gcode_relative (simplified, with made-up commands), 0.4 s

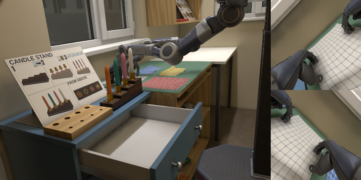R 716 -78 775, 0 0 -100, 99 10 0, 44, tips 15 15 124, 24 74 125, 7 73 125, -10 40 66, -21 39 60. L 733 126 775, 1 0 -100, -98 21 -1, 44, tips 15 -15 125, 24 -74 125, 6 -75 125, -10 -40 66, -21 -39 59. Base. Camera 16 1287 1121, 43 -85 -29, -90 -43 -8

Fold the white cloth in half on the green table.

T1 G91 G1 X10.3 Y-0.7 Z0.5 A0.0 B-0.2 C0.0 S29.2
T1 M100 (thumb) 0.6 7.2 -0.9
T1 M100 (index) -1.0 -4.7 -0.7
T1 M100 (middle) -0.7 -5.1 -1.3
T1 M100 (ring) 0.0 0.1 -2.7
T1 M100 (little) -0.2 -0.1 -1.4
T2 G91 G1 X11.3 Y-1.1 Z-0.2 A0.0 B0.0 C0.0 S29.8
T2 M100 (thumb) 0.2 -8.1 -1.6
T2 M100 (index) -0.5 3.7 -1.0
T2 M100 (middle) 0.0 3.8 -1.0
T2 M100 (ring) 0.1 0.0 -2.3
T2 M100 (little) 0.1 0.0 -1.4
